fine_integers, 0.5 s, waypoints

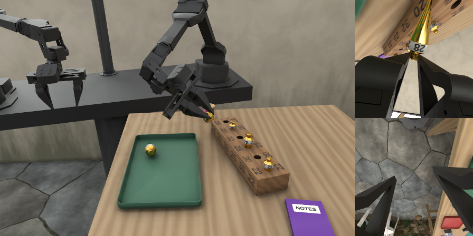R 403 -96 136, 3 -2 -100, 1 100 -2, 66. L 551 302 124, 40 73 -56, -52 68 51, 13. Camera 1200 107 458, -88 14 -45, 19 98 -5
40347,-9631,13634,99,31145,-388,6600,55130,30217,12435,-4658,22885,9515,1309

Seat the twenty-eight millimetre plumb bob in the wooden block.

40346,-9631,13635,97,31153,-387,6600,49538,35684,15572,-10723,16817,10573,290
